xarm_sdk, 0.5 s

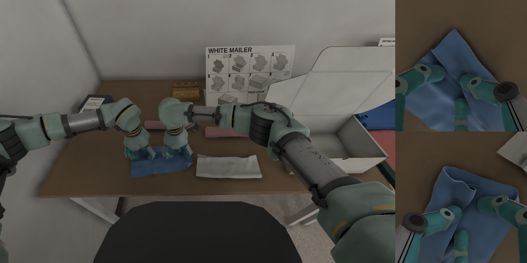R 495 81 20, 3 0 -100, -100 0 -3, 31, tips 0 -8 146, 27 15 146, -26 15 146. L 491 223 20, 4 0 -100, 100 0 4, 30, tips 0 8 147, 27 -15 147, -27 -15 146. Base. Head 0 50. Camera 104 2 625, 64 0 -77, 0 -100 0
right.set_servo_cartesian([495.4, 81.1, 19.9, -178.3, -0.1, -90.3])
right.set_gripper_position(182)
right.move_thumb(0.0, -8.3, 146.4)
right.move_index(26.9, 15.5, 146.3)
right.move_middle(-26.5, 15.2, 146.3)
left.set_servo_cartesian([491.0, 223.2, 19.7, 177.8, -0.1, 90.0])
left.set_gripper_position(179)
left.move_thumb(0.0, 7.7, 146.6)
left.move_index(26.5, -15.3, 146.7)
left.move_middle(-26.7, -15.1, 146.1)
base.move(0.0, 0.0, 0.0)
head.move(0.1, 50.0)

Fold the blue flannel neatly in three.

right.set_servo_cartesian([495.4, 81.0, 14.4, -178.3, 0.0, -90.3])
right.set_gripper_position(184)
right.move_thumb(0.0, -8.2, 146.4)
right.move_index(27.4, 15.4, 146.2)
right.move_middle(-26.8, 15.5, 146.4)
left.set_servo_cartesian([491.2, 223.0, 14.5, 177.8, -0.1, 89.9])
left.set_gripper_position(187)
left.move_thumb(0.0, 11.0, 146.0)
left.move_index(26.8, -15.6, 146.3)
left.move_middle(-26.9, -15.3, 146.2)
base.move(0.0, -0.1, 0.0)
